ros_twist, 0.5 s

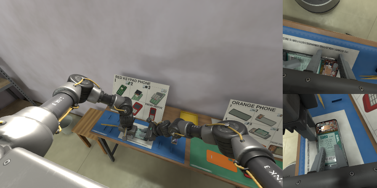R 490 145 24, -1 72 -70, 100 1 0, 24. L 443 222 17, -3 0 -100, 0 100 0, 41. Camera 125 25 774, 68 23 -70, 32 -95 0

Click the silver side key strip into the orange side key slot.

right_twist: {linear: {x: 0.000, y: 0.000, z: 0.000}, angular: {x: 0.00, y: 0.00, z: 0.00}}
right_gripper: {position: 0.024}
left_twist: {linear: {x: -0.012, y: 0.001, z: -0.001}, angular: {x: 0.00, y: 0.03, z: 0.00}}
left_gripper: {position: 0.037}
